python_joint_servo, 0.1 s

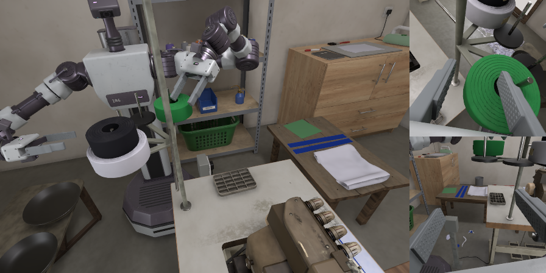R joints 48 57 -29 102 -58 53 -139, 459 -154 265, -10 99 -7, 96 11 27, 104. L joints 97 69 -50 120 -72 17 -73, 502 220 360, 53 -62 -58, -76 -65 0, 60. Torso joints 606. Camera 1061 187 625, -80 13 -59, 21 98 -6
right.servo_j([0.832, 1.000, -0.503, 1.787, -1.004, 0.925, -2.434])
right.gripper.move(0.104)
left.servo_j([1.689, 1.197, -0.881, 2.098, -1.257, 0.305, -1.279])
left.gripper.move(0.060)
torso.move(0.606)

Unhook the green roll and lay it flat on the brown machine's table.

right.servo_j([0.831, 1.000, -0.502, 1.787, -1.004, 0.924, -2.434])
left.servo_j([1.669, 1.203, -0.877, 2.151, -1.235, 0.281, -1.241])
